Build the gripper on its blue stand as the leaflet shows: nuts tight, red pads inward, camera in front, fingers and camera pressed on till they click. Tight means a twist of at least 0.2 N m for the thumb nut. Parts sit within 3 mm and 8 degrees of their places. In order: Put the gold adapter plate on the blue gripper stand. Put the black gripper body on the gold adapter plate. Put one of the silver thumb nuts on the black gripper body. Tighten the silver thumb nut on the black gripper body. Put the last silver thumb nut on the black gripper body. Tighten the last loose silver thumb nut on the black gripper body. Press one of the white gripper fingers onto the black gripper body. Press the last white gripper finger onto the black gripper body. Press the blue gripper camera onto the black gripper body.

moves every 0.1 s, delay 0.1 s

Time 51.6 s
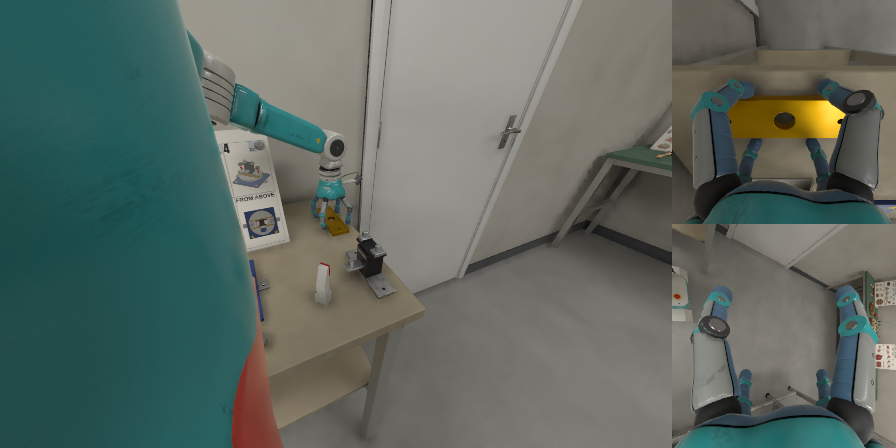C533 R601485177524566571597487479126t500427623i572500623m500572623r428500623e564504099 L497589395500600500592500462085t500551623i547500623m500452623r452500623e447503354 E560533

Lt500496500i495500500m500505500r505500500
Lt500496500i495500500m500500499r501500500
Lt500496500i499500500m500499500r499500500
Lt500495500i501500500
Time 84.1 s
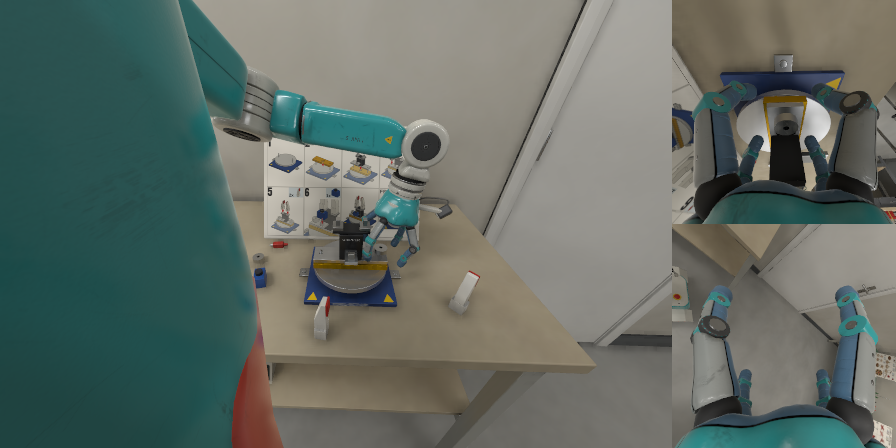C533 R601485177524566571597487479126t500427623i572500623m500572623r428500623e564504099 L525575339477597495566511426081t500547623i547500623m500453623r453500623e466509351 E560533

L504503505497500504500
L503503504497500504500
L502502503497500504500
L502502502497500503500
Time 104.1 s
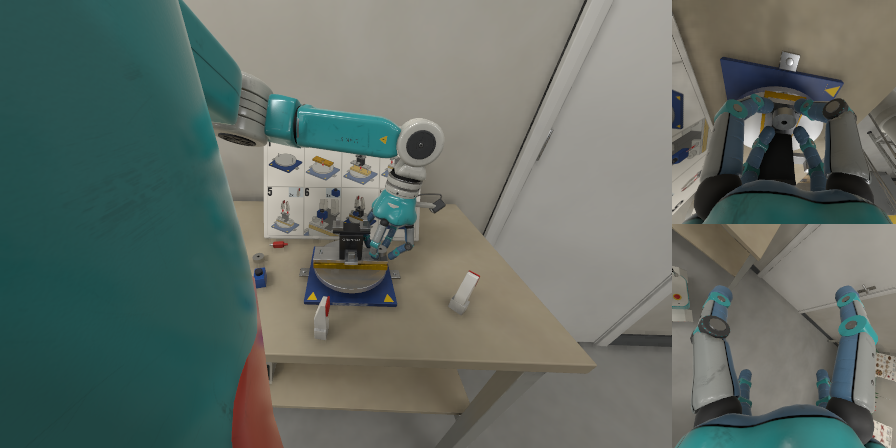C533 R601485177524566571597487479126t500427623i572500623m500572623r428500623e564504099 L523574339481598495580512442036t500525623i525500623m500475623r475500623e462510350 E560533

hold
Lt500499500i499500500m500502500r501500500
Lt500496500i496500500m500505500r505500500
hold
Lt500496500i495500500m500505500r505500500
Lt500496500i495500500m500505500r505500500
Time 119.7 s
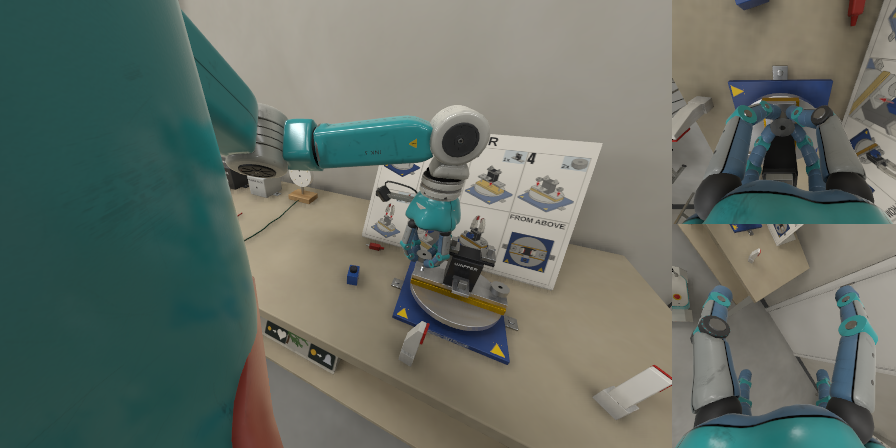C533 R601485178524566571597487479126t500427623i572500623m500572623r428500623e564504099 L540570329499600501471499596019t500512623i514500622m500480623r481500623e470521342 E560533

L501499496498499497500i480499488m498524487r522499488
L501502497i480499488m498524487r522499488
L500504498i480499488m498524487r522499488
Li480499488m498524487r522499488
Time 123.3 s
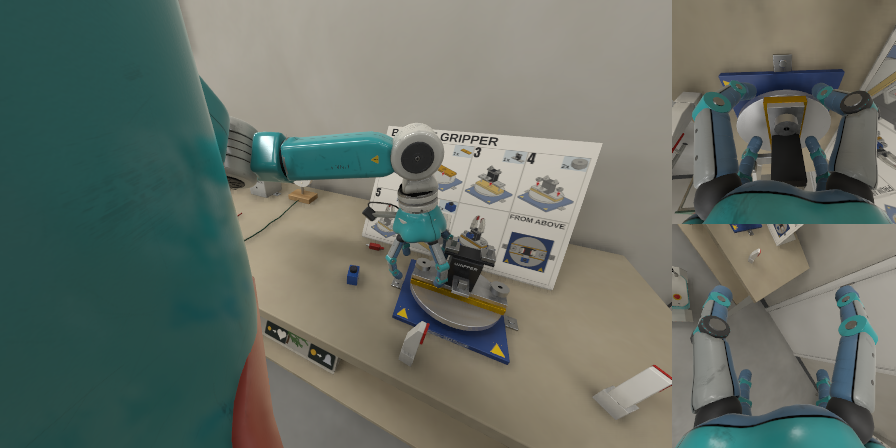C533 R601485178524566571597487479126t500427623i572500623m500572623r428500623e564504099 L540574326523597495473512596082t500547623i547500623m500452624r452500623e456525340 E560533

L494503498501500495500
L494503498501500495500
L495502498501499495500
L496502498502499495500
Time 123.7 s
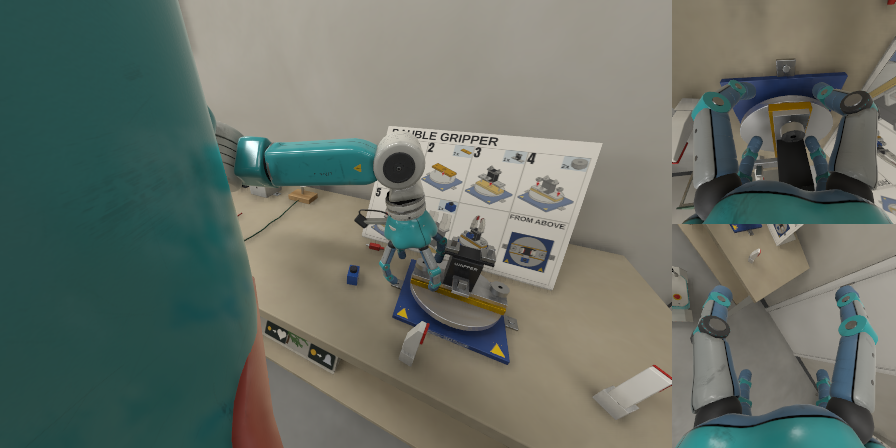C533 R601485178524566571597487479126t500427623i572500623m500572623r428500623e564504099 L538576326530595496473512596082t500547623i547500623m500452624r452500624e450526339 E560533

L496503498501500495500
L495503498501500495500
L496502499501500496500
L497501500501500497500
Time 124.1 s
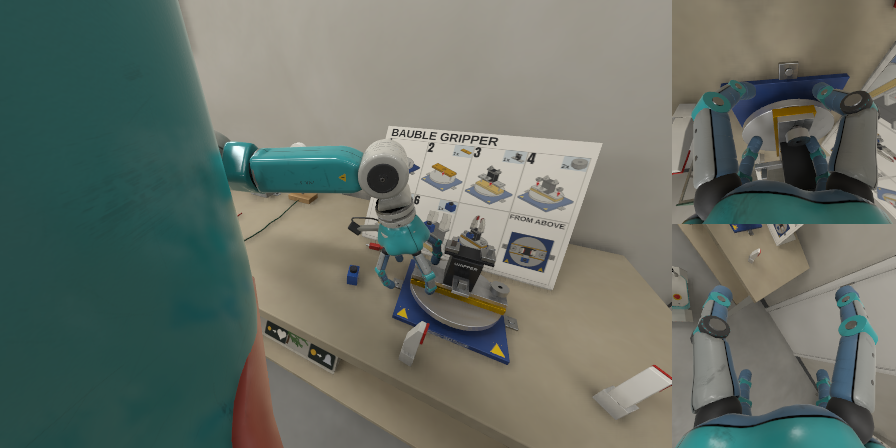C533 R601485178524566571597487479126t500427623i572500623m500572623r428500623e564504099 L536577325536593498474512596082t500547623i547500623m500452624r452500624e445527338 E560533

hold
L500499500
hold
L499499497
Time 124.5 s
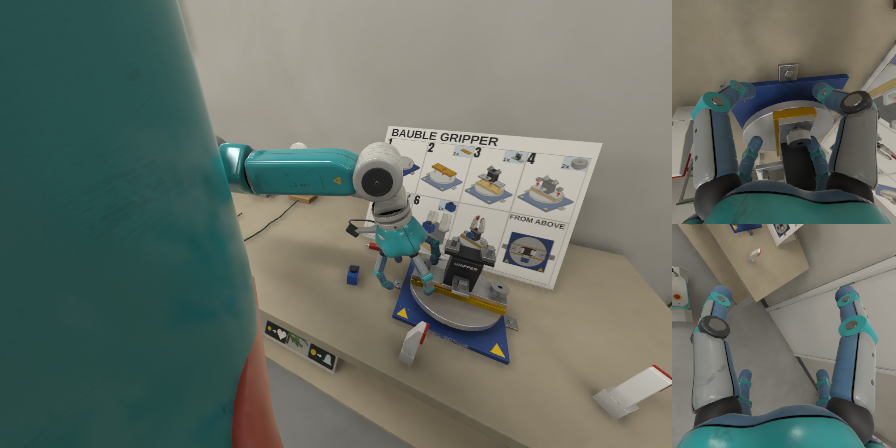C533 R601485177524566571597487479126t500427623i572500623m500572623r428500623e564504099 L536578325538593498474512596082t500547623i547500623m500452624r452500624e444527337 E560533

L492500487
L485501477
L483500480
L484500490r506500500
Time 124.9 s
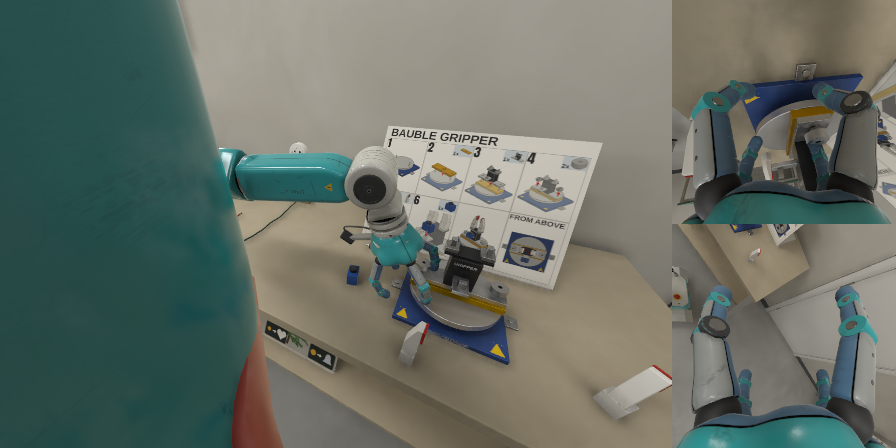C533 R601485178524566571597487479126t500427623i572500623m500572623r428500623e564504099 L531578318538593498474513596082t500547623i547500623m500452624r448500623e440529335 E560533

L486499505r506500500
L490499516
L497499523
L503500527r497500500
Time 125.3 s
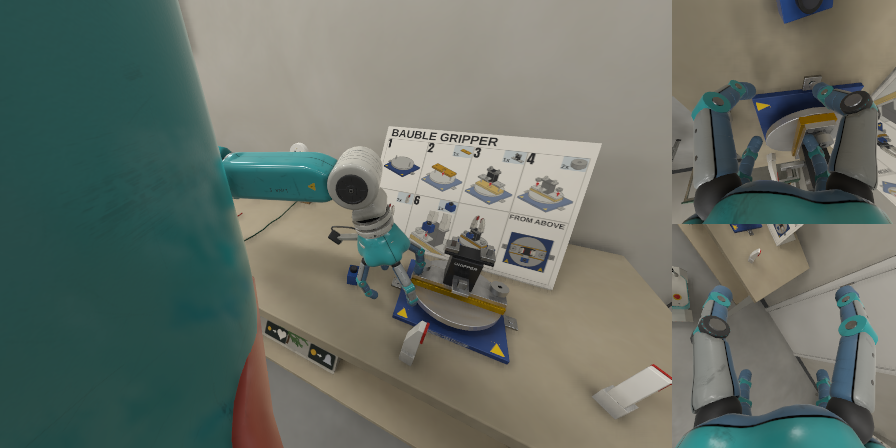C533 R601485177524566571597487479126t500427623i572500623m500572623r428500623e564504100 L527578323538593498475512596082t500547623i547500623m500452624r459500623e436526337 E560533

L510500520r493500500
L515499509r491500500
L513499494r495500500e515503501
L509499484
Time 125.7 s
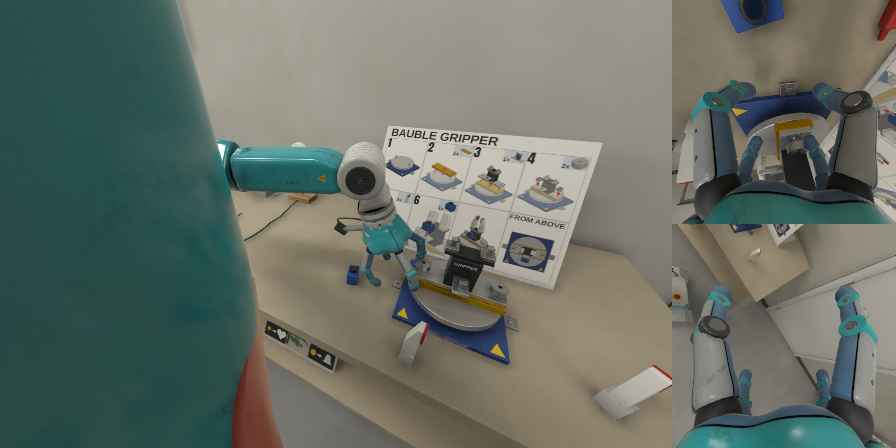C533 R601485178524566571597487479126t500427623i572500623m500572623r428500623e564504099 L532578327538593499474512596082t500548623i547500623m500452624r452500623e440526338 E560533

L503499477
L497498473
L490499479r507500500
L485499490r510500500
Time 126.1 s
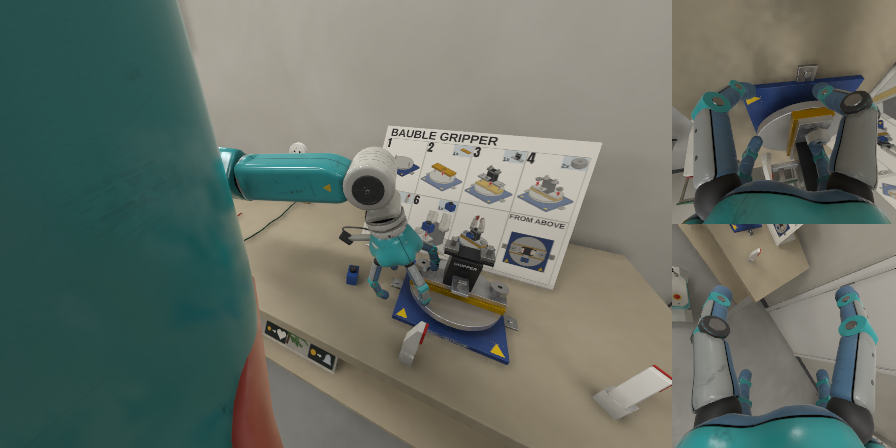C533 R601485178524566571597487479126t500427623i572500623m500572623r428500623e564504099 L531578318538593498474512596082t500548623i547500623m500452624r448500623e440529335 E560533

L487499506r506500500
L491499516
L497499523r499500500
L502500527
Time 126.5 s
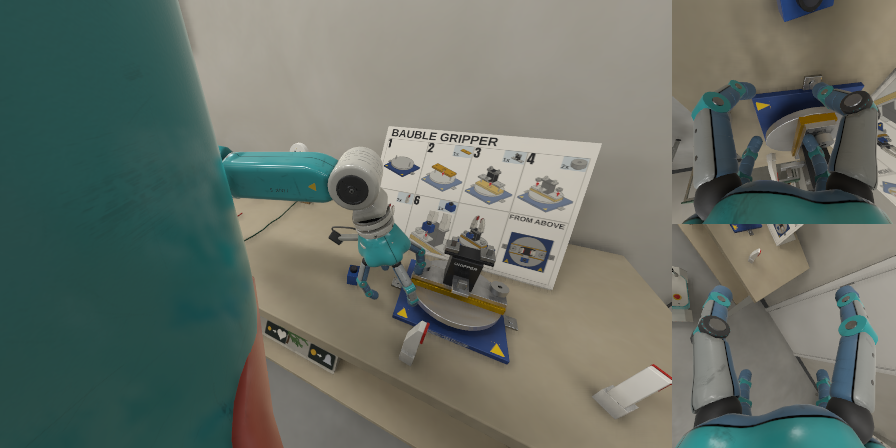C533 R601485177524566571597487479126t500427623i572500623m500572623r428500623e564504100 L527578323538593498475512596082t500548623i547500623m500452624r460500623e436526337 E560533

L510501521r491500501
L514500509r490500501
L513499494r496500500
L508498483
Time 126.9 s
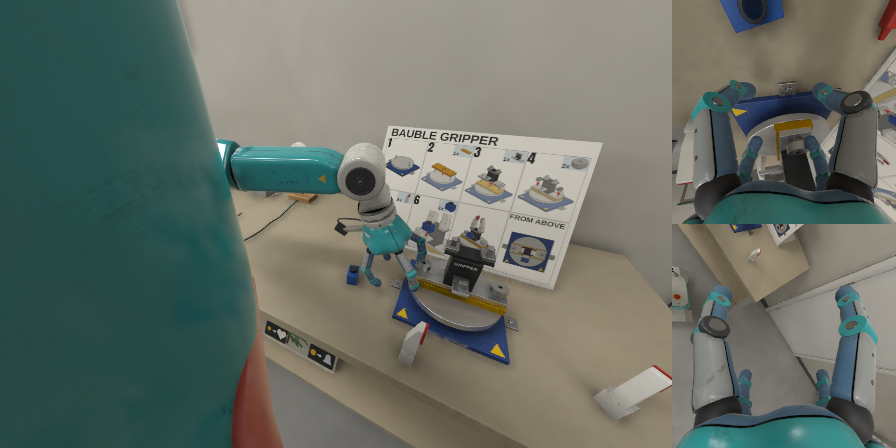C533 R601485178524566571597487479126t500427623i572500623m500572623r428500623e564504099 L532578327538593498474512596082t500548623i547500623m500452624r451500623e440526338 E560533

L503499477
L497499474r505500500
L490499480r509500500e494502496
L485499491r511500500
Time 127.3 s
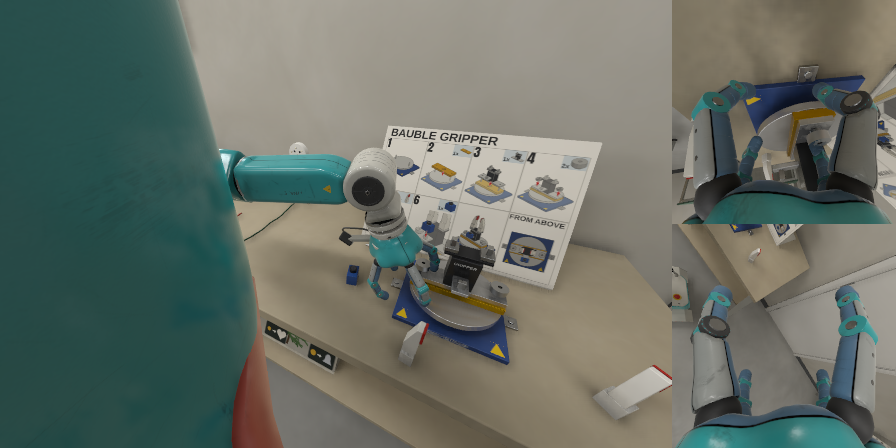C533 R601485178524566571597487479126t500427623i572500623m500572623r428500623e564504099 L531578318537593498474512596082t500547623i547500623m500452624r449500623e440529335 E560533

L486499506r506500500
L490499516r502500500
L497499523r498500500
L503500526
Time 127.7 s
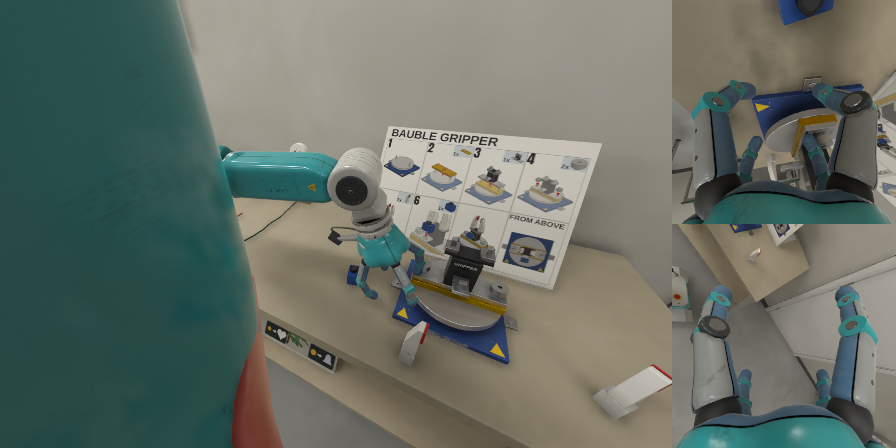C533 R601485177524566571597487479126t500427623i572500623m500572623r428500623e564504100 L527578323538593498475513596082t500548623i547500623m500452624r460500623e436526337 E560533

L510500521r491500501
L515499508r490500501
L513499493r496500500
L508499484
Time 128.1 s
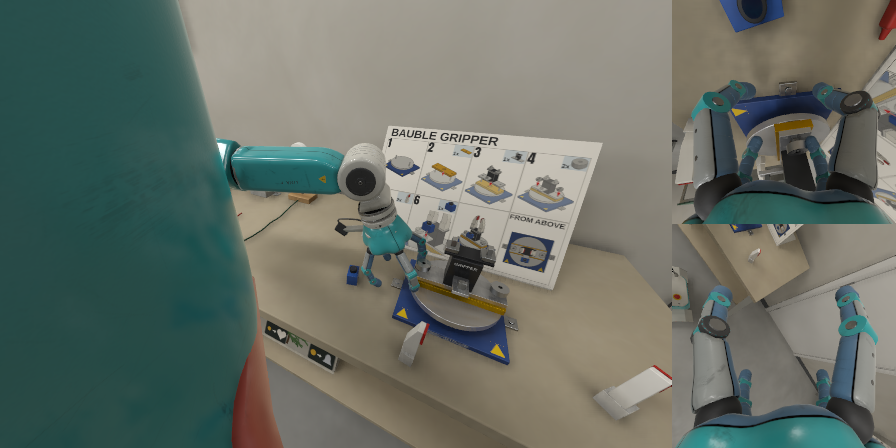C533 R601485178524566571597487479126t500427623i572500623m500572623r428500623e564504099 L532579327538593498474512596082t500548623i547500623m500452624r451500623e440526338 E560533

L502499478r501500500
L497498474r505500500
L490498479r509500500
L485499491r511500500
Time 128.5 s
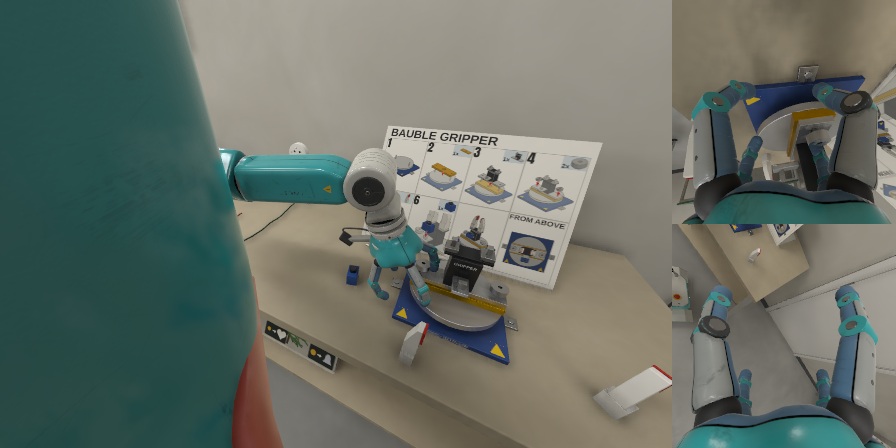C533 R601485178524566571597487479126t500427623i572500623m500572623r428500623e564504099 L531578318538593498474512596082t500547623i547500623m500452624r449500623e440529335 E560533

L486499506r505500500e487492504
L491499516r501500500e490489508
L497499523r498500500e495489509
L503500526
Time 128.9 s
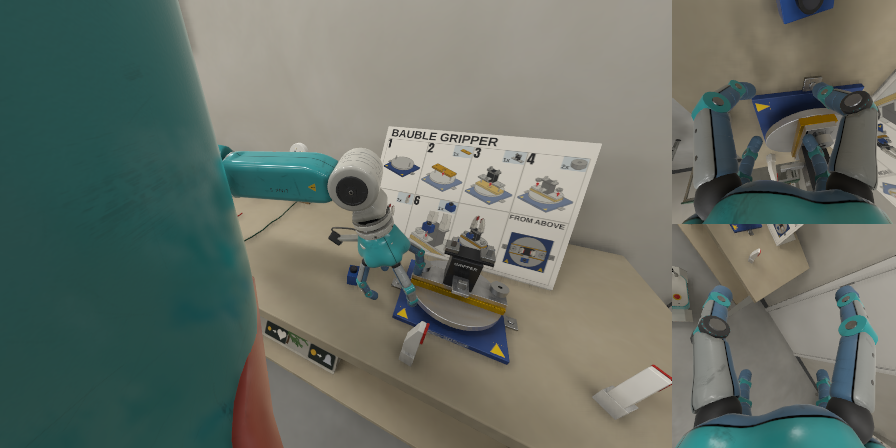C533 R601485177524566571597487479126t500427623i572500623m500572623r428500623e564504100 L527578323538593498475512596082t500548623i547500623m500452624r460500623e436525338 E560533

L510500520r490500501
L515500509r489500501
L513499494r495500500
L508498484
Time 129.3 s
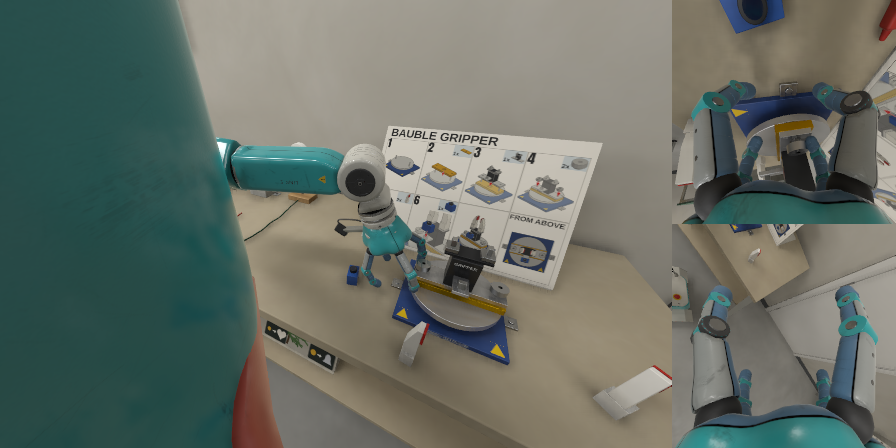C533 R601485178524566571597487479126t500427623i572500623m500572623r428500623e564504099 L532579327538593498474512596082t500548623i547500623m500452624r450500624e440526338 E560533

L502498478r501500500
L497499474r504500500
L490499479r509500500
L485499491r511500500
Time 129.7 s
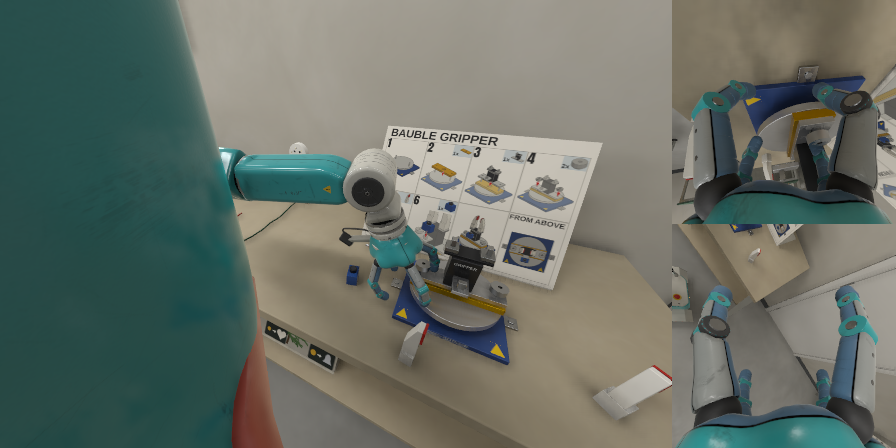C533 R601485178524566571597487479126t500427623i572500623m500572623r428500623e564504099 L531579318537593498474512596082t500547623i547500623m500452624r449500623e440529335 E560533

L487499506r506500500
L491499516r502500500
L497499523r499500500
L502500526r495500500
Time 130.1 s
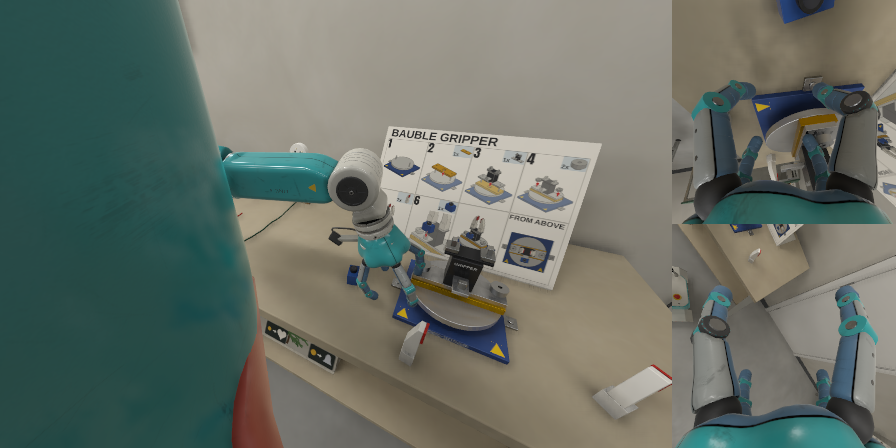C533 R601485177524566571597487479126t500427623i572500623m500572623r428500623e564504100 L527578323538592498475512596082t500548623i547500623m500452624r461500623e436526337 E560533

L510501520r490500501
L515500509r489500501
L519498496r495500500e520504502
L520497489r498500500e523506499
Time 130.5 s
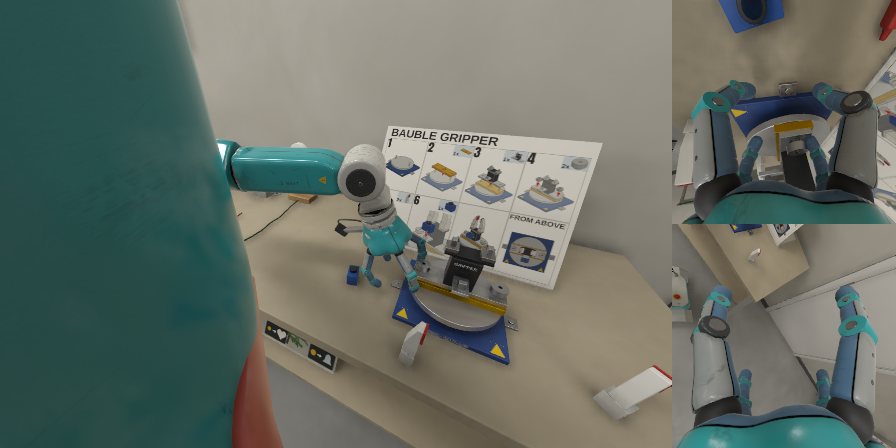C533 R601485178524566571597487479126t500427623i572500623m500572623r428500623e564504099 L533579327538593498474512596082t500548623i547500623m500452624r451500624e441526338 E560533

L513497491r501500500
hold
L500499499
L500499500
